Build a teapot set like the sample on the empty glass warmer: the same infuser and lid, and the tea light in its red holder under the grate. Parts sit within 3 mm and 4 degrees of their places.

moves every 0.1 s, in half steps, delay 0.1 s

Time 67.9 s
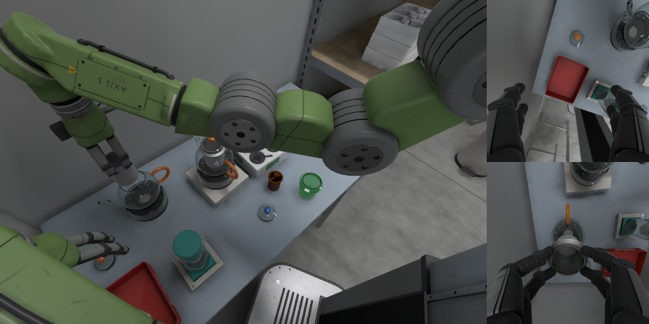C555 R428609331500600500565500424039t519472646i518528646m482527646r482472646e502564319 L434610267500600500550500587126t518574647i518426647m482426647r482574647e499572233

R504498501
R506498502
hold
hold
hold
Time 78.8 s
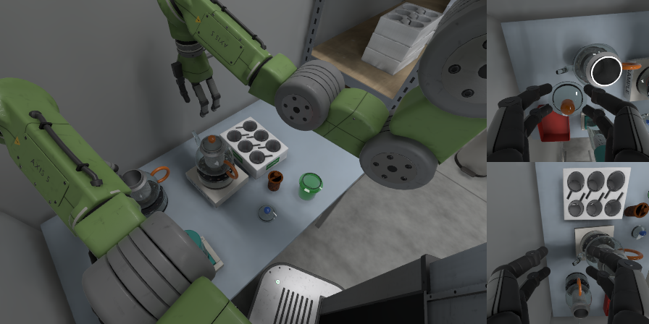C555 R471610380500600500565500424059t519462646i518537646m482537646r482462646e531568335 L422621316500600499583500556047t519531647i518468646m482468646r482532646e479565264

L534480564502510501500
L522486540e501482526
Re497500503 L511492517e499496515
hold
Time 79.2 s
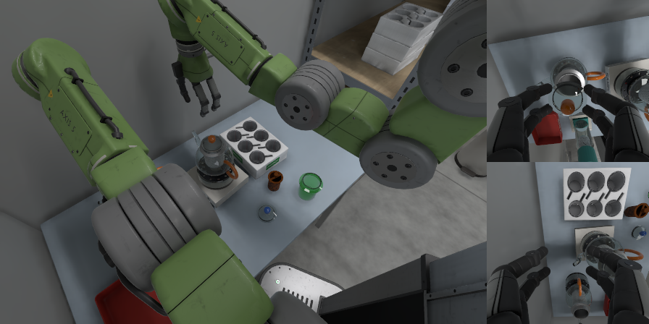C555 R472611380500600500565500424059t519462646i518537646m482537646r482462646e531569335 L429617332500600500587500550047t519531647i518468646m482468646r482532646e480559273

hold
hold
hold
hold
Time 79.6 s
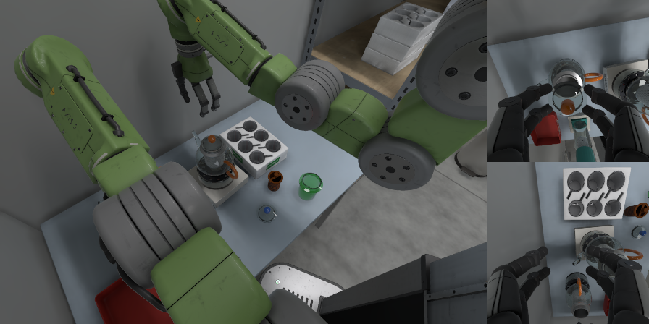C555 R471610380500600500565500424059t519462646i518537646m482537646r482462646e531568335 L429617332500600500587500550047t519531647i518468646m482468646r482532646e480559273

hold
hold
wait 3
L501518496
L499538496
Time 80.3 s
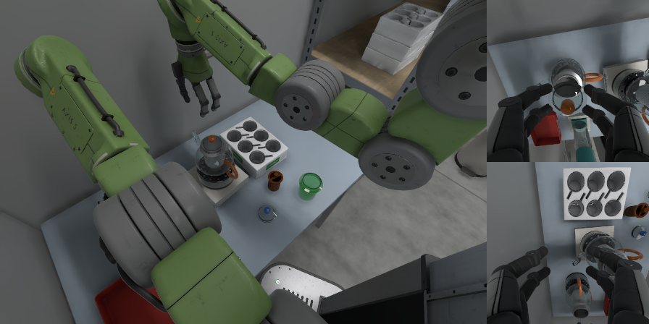C555 R471610380500600500565500424059t519462646i518537646m482537646r482462646e531568335 L429617332500600500587500550047t519531647i518468646m482468646r482532646e480559273

L500550494
L499548496
L502538494
L503520497
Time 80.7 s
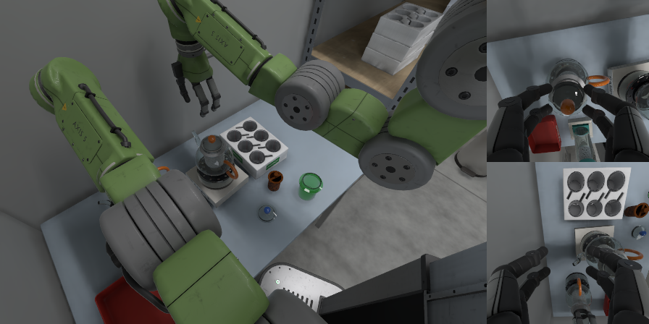C555 R471610380500600500565500424059t519462646i518537646m482537646r482462646e531568335 L429627332500600500587500550047t519531647i518468646m482468646r482532646e480563273

L503508497
hold
hold
Lt500496499i500504499m500505499r500495499
L501498496500502500500t500499500i500501500m500502500r500498500
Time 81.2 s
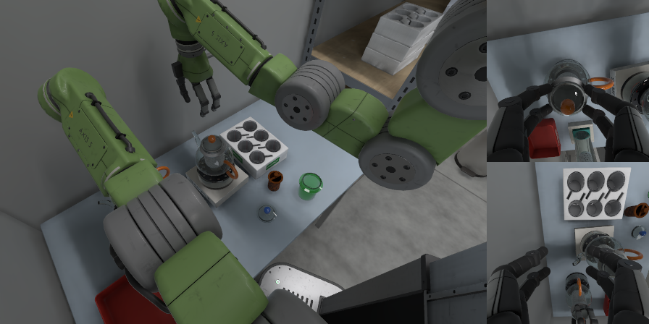C555 R471610380500600500565500424059t519462646i518537646m482537646r482462646e531568335 L429630332500600500587500550047t519531647i518468646m482468646r482532646e480565273

Lt500501500i500499500m500499500r500501500
Lt500501500i500499500m500499500r500502500
Lt500502500i500498500m500498500r500502500
L504496495t500503500i500498500m500498500r500502500
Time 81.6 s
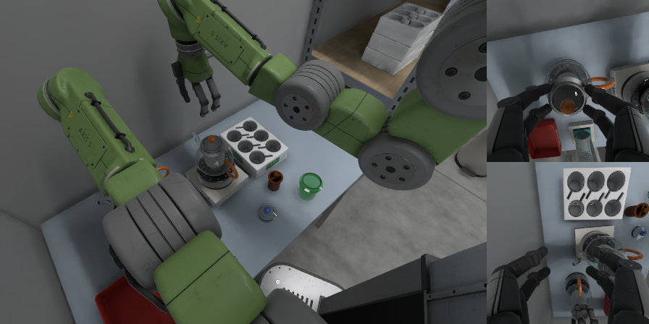C555 R471610380500600500565500424059t519462646i518537646m482537646r482462646e531568335 L429630332500600500587500549050t519533647i518467646m482466647r482533647e480564273

L504486495t500506500i500495500m500495500r500505500
L501472496t500506500i500494500m500495500r500506500
L501448496
L504428495
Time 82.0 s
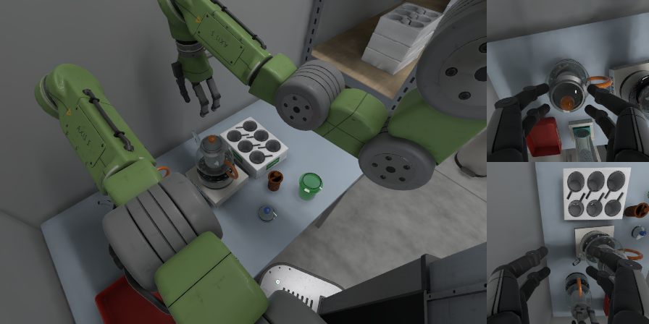C555 R471610380500600500565500424059t519462646i518537646m482537646r482462646e531568335 L429627331500600500587500549060t519538647i518462646m482462647r482538647e480564273

L509424486i500499500
L518432473e510486484
Re497500501 L533450450e523510466
L545466429
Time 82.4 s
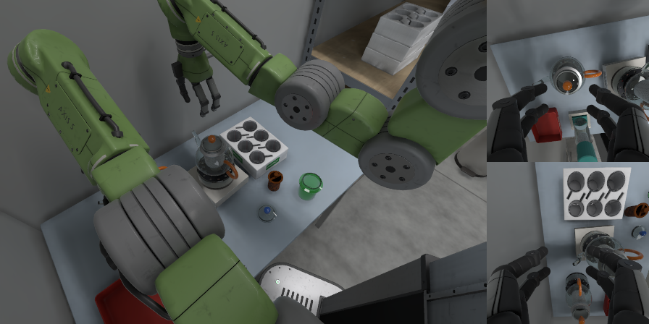C555 R471610380500600500565500424059t519462646i518537646m482537646r482462646e531568335 L430612329500600500587500549064t519540647i518460646m482461646r482540646e482559271

L556476410
L563478402
L563480404
L557482412
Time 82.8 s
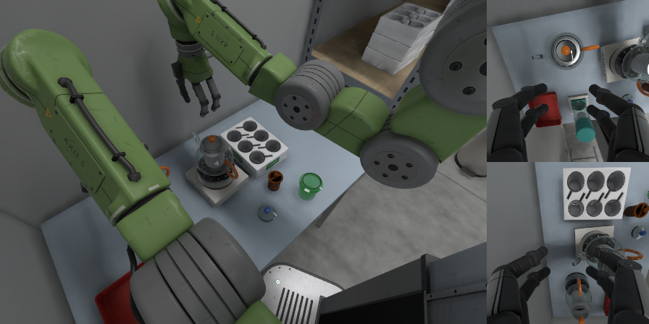C555 R471610380500600500565500424059t519462646i518537646m482537646r482462646e531568335 L442606313499600501587500549064t519540647i518460646m482461646r482540646e493564257

L543486435
L528492457e520502473
L513498477
hold
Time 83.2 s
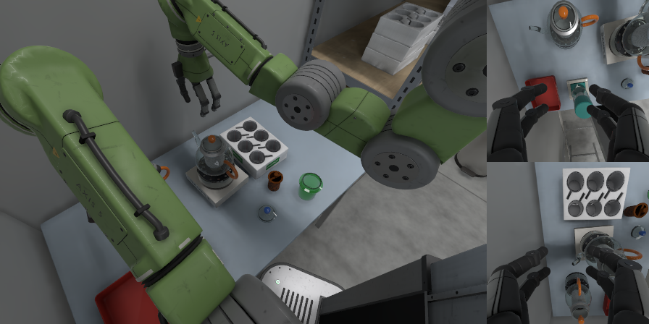C555 R472610380500600500565500424059t519462646i518537646m482537646r482462646e531569336 L452603298499600501587500549064t519540647i518460646m482461646r482540646e503565245

L501500498
hold
hold
hold
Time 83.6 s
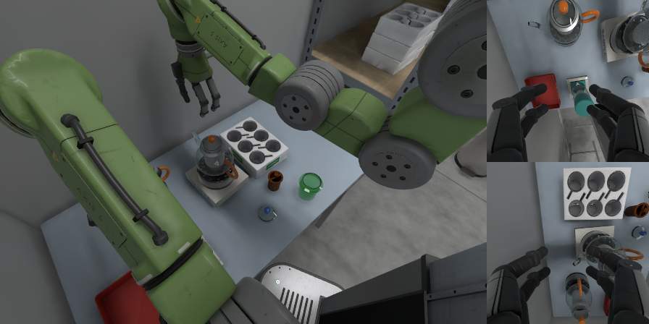C555 R471610380500600500565500424059t519462646i518537646m482537646r482462646e531569336 L451603298500600500587500549064t519540647i518460646m482461646r482540646e502565245

hold
hold
hold
hold
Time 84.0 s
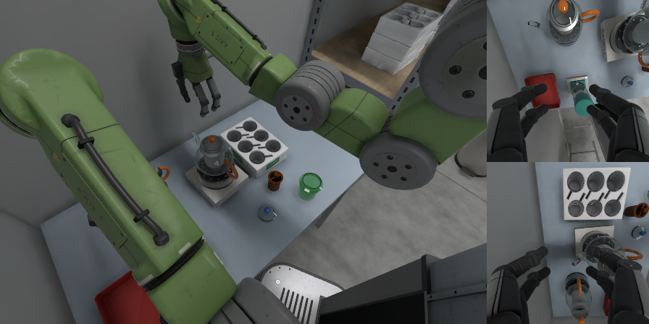C555 R471610380500600500565500424059t519462646i518537646m482537646r482462646e531569336 L452603298500600500587500549064t519540647i518460646m482461646r482540646e502565245

hold
hold
hold
hold
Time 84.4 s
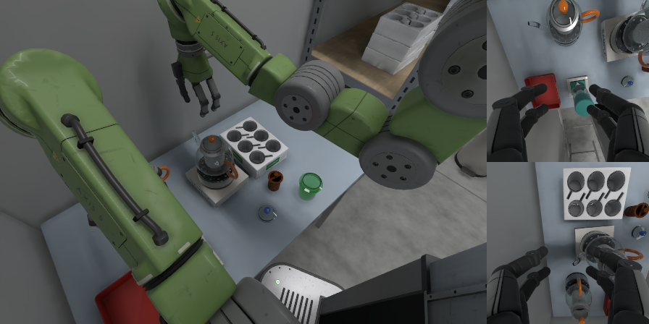C555 R471610380500600500565500424059t519462646i518537646m482537646r482462646e531569336 L451603298500600500587500549064t519540647i518460646m482461646r482540646e502565245

hold
hold
hold
hold
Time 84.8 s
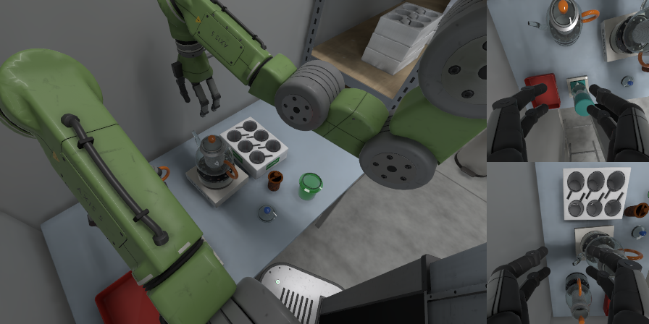C555 R471610380500600500565500424059t519462646i518537646m482537646r482462646e531569336 L452603298500600500587500549064t519540647i518460646m482461646r482540646e502565245

done
